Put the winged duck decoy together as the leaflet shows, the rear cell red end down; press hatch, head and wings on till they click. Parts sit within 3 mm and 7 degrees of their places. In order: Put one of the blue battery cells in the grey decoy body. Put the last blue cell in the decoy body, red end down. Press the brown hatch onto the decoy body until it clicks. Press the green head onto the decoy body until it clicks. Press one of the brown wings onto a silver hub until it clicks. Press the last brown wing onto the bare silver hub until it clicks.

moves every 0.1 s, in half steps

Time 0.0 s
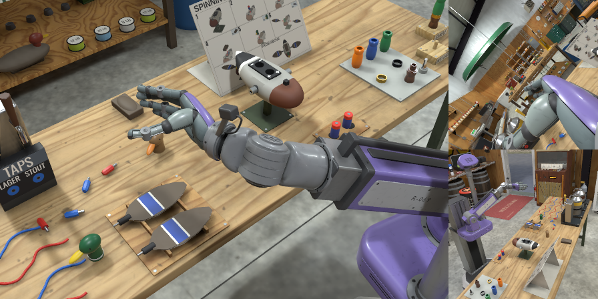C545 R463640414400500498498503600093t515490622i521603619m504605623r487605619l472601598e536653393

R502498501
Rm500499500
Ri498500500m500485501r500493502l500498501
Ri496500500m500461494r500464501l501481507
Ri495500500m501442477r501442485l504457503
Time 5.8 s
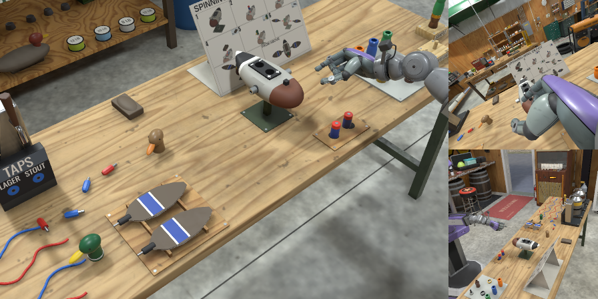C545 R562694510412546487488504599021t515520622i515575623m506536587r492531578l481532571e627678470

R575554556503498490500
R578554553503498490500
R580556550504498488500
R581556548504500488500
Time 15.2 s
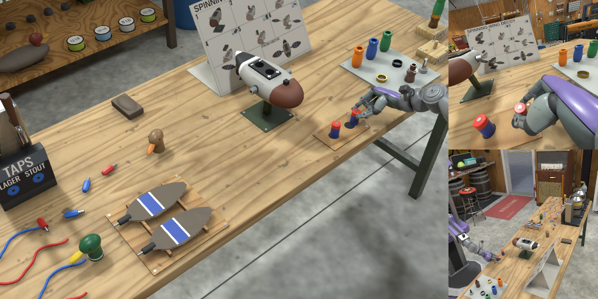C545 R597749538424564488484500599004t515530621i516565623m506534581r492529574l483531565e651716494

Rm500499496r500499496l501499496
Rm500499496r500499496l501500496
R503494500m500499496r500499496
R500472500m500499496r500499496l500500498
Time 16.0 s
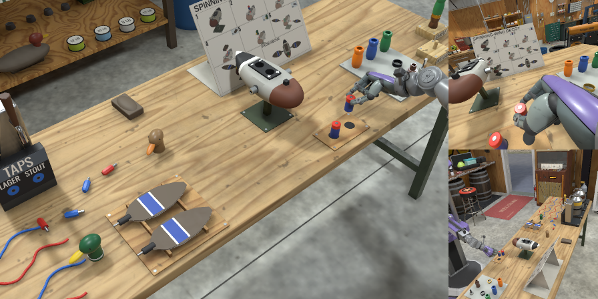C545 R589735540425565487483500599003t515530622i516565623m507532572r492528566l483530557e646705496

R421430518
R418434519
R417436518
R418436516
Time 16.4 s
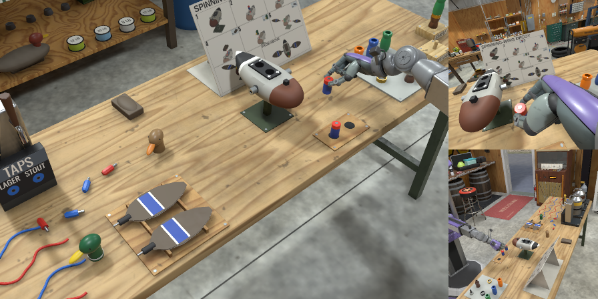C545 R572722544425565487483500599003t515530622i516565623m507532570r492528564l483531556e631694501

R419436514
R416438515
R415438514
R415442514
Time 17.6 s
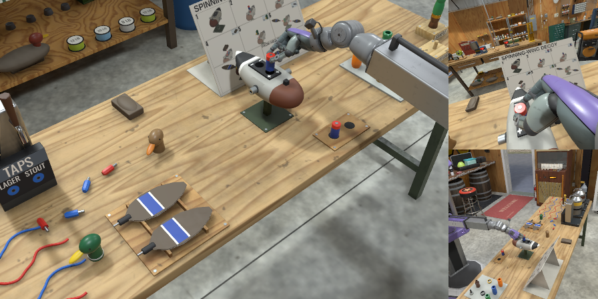C545 R532707550425565487484501599003t515530622i516565623m507532570r492528564l483531556e593680510

hold
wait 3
R506496499
hold
hold
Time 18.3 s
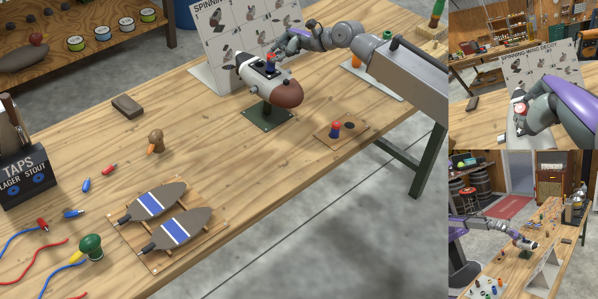C545 R532707550425565488484501599003t515530622i516565623m507532570r492528564l483531556e593680510

hold
R503498500
R501502498
R502508497499500502500
R502510497
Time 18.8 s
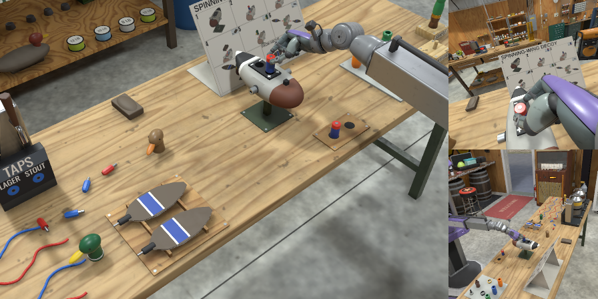C545 R532709550425564487484501599003t515530622i516565623m507532570r492528564l483531556e593681510

R503508500t503519494i502483496r499501498
R503508500
R504510498
R504510498t503517494i503480495
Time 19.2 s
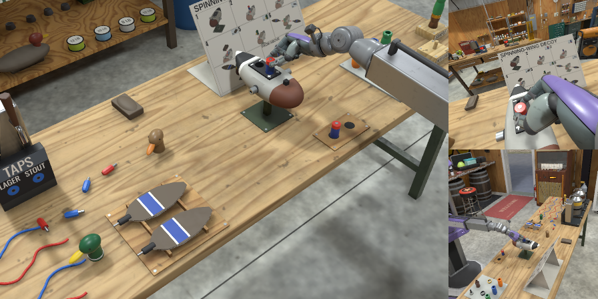C545 R532711550425564487484501599003t516531622i515566623m507532570r492529564l483531556e593683510

R503508500
R503506500
R504508498
R504508498
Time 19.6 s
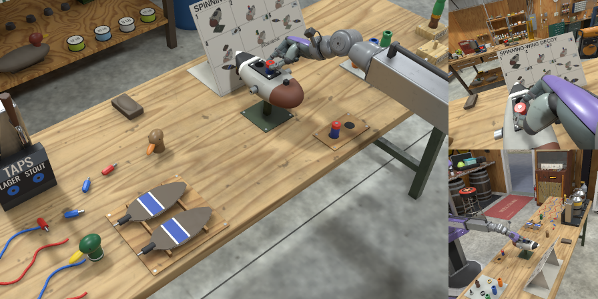C545 R532714550425564487484501599003t516531622i515566623m507532570r492529564l483531556e593685510

R503508500
R503508500
R503508500
R504508498
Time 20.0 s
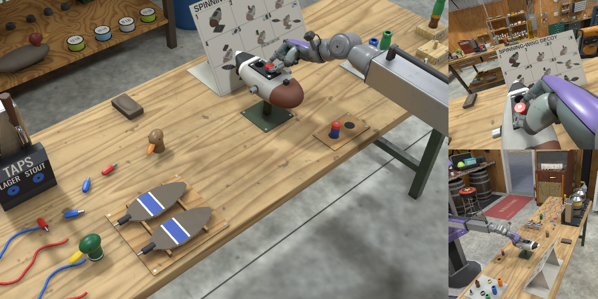C545 R532716550425564487484501599003t516531622i515566623m507532570r492529564l483531556e593687510

R504506498t501518493i503481495m500501500r500500499
hold
hold
hold
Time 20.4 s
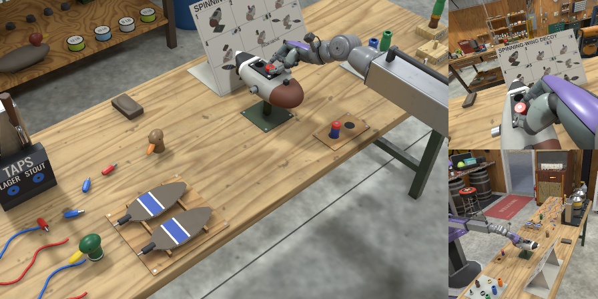C545 R532717550425564487484501599003t515531622i515566623m507533570r492529564l483531556e593688510

Rt501512496i502487497
Rt500503499i500497499r500500499
Rt500499500i500501500r499500500l499500500
Rr499500500l499500500
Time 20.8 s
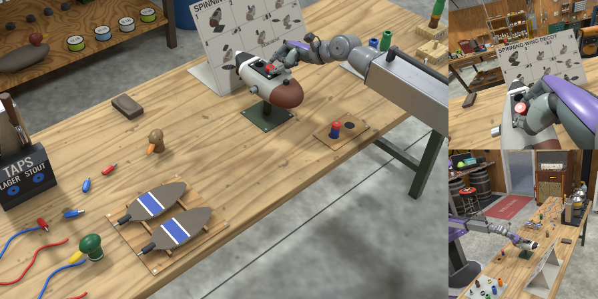C545 R532717550425564487484501599006t515530622i515568623m507533570r492529564l482531556e593688510

Rt500499500r500501500l501500500
Ri500501500r501500500l501500500
Rt501496500i500503500
Rt501493500i500506500m500500505r500500504l500501504
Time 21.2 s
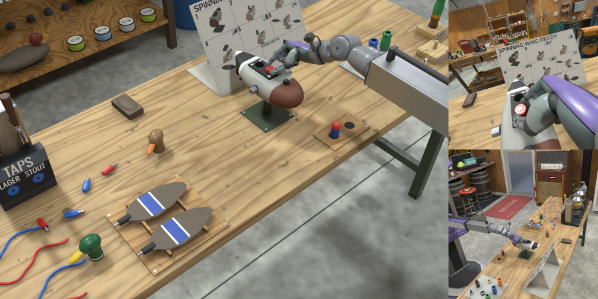C545 R532717550425564487484501599009t515527622i515570623m507533570r492529564l483531556e593688510

Rt500494500i500505500m500501507r500499506l500500506
Ri500502500m500502508r499502509l500500508
Rm500500508r499502507l500500510
Ri500499500m500501507r499503507l500501509
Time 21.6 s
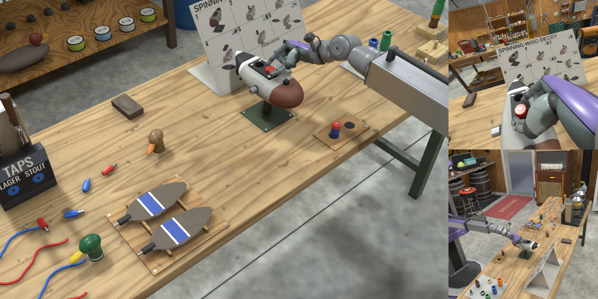C545 R532717550425564487484501599016t515522622i515573623m507534580r491530574l483531566e593688510

Rm499502507r500501503
Rr500501502l500501502
Rm500501503l500501502
R506490499m500501502
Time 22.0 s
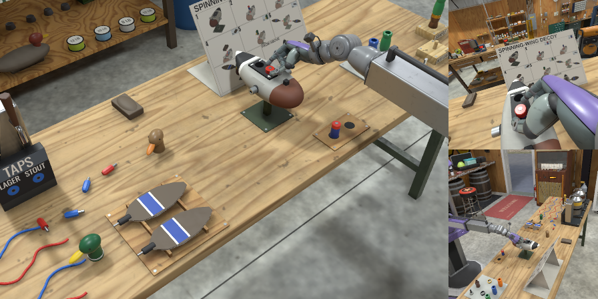C545 R532717550425564487484501599017t515522622i515573623m506536586r491532578l482532569e593688510

R512470501
R526454499
R551460488501500498500
R575476476t500497500i500503500
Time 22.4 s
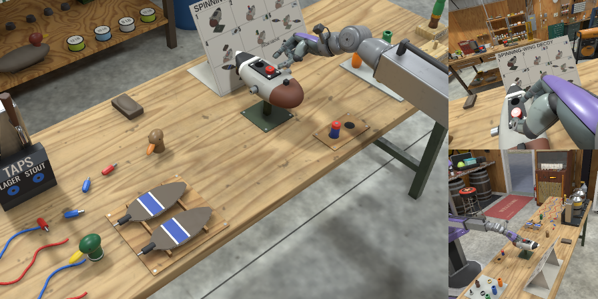C545 R539710549425565488484501599017t515522622i515573623m506536587r491532578l482532570e598683509

R588500469502500497500
R590520463501500496500
R587536460501500496500
R581542458501500496500
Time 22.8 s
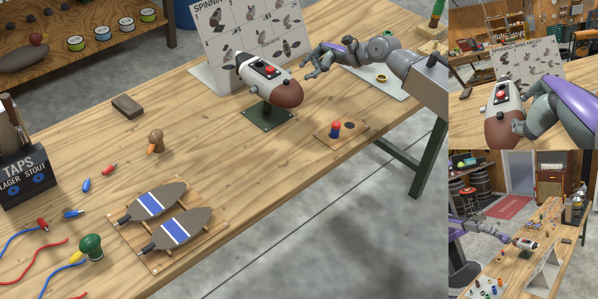C545 R558715541427567489485500599021t515520622i515575623m506536587r491532578l482532570e614685501

R580546457501500496500
R578548456501500496500
R575550456499502494500
R574550458500502493500
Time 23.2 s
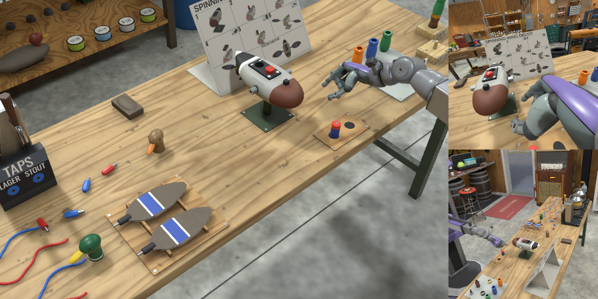C545 R574726532429569490486500599022t515519622i515576623m506536587r491532578l482532570e628693490

R572554457500500493500
R562556461501500496500
R532558474500500497500
R507552488500500497500
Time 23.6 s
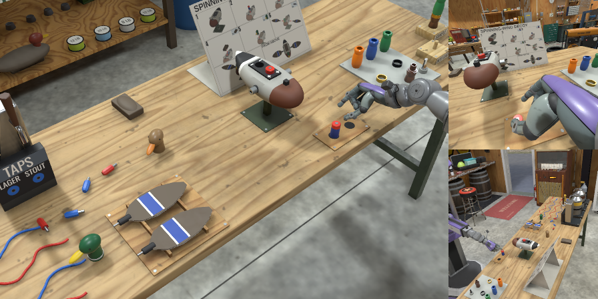C545 R583738525431571490486500599022t515519622i515576623m506536587r491532578l482532570e638702482

R498528496
hold
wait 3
R500498500
R500500500
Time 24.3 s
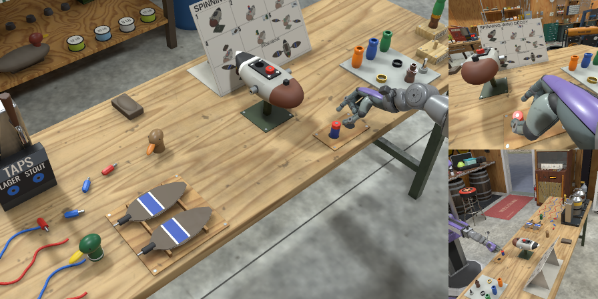C545 R583741525431572490486500599022t515519622i515576623m506536587r491532578l482532570e637705482

R500500500
hold
hold
R495518496
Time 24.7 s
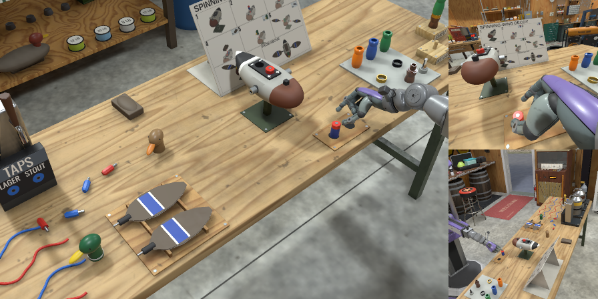C545 R583741525431572490486500599022t515519622i515576623m506536587r491532578l482532570e637705482

R489536494
R490536497
R493526500
R497516500
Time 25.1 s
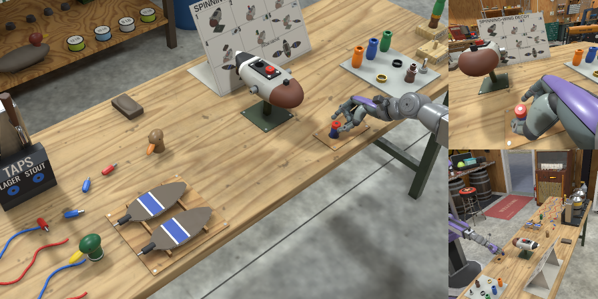C545 R580748525431572490486500599022t515519622i515576623m506536587r491532578l482532570e635711482

R500508500
R501502498
hold
Rt500503500
Rt500506500i500496500
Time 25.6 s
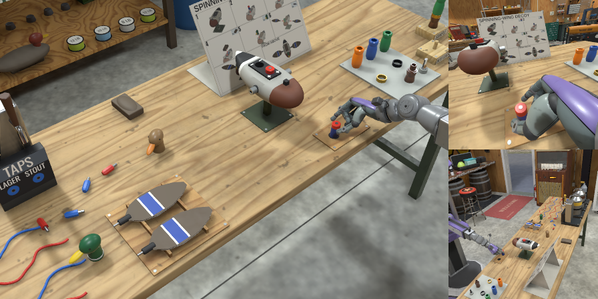C545 R580749525431572490486500599021t515520622i515576623m506536587r491532578l482532570e634712481

Rt500509500i500493500
Rt500511500i500490500
Rt500510500i500490499
Rt500500499i500497500l500500501
